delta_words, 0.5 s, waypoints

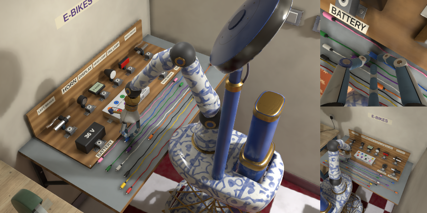R -170 1347 1118, -16 96 -22, 55 27 79, 20, tips 0 -18 147, 16 9 147, -16 9 147. Base. Camera 1387, -1 72 69, 100 1 0

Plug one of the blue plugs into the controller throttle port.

R down 20 tipaway 0 open 1i500500500m500500500 B500500500
